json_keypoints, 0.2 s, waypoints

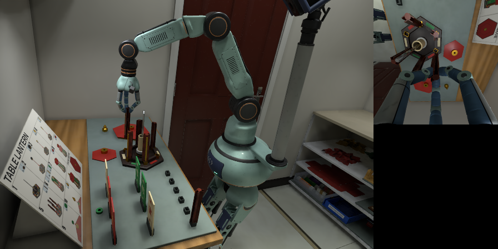R 492 -139 242, 1 0 -100, 86 -51 0, 9, tips 0 -12 146, 11 6 145, -11 7 145. Base. Camera 664 823 626, -40 -82 -40, -92 38 13
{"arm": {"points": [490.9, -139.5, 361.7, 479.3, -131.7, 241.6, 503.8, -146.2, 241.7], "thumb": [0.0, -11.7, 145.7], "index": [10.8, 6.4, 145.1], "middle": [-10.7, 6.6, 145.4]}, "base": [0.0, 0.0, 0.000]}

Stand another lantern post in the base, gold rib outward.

{"arm": {"points": [490.4, -139.1, 330.7, 483.0, -133.9, 210.6, 500.2, -144.1, 210.8], "thumb": [0.0, 5.6, 135.6], "index": [-7.4, -7.3, 132.0], "middle": [8.4, -7.3, 131.4]}, "base": [0.0, -0.2, 0.000]}
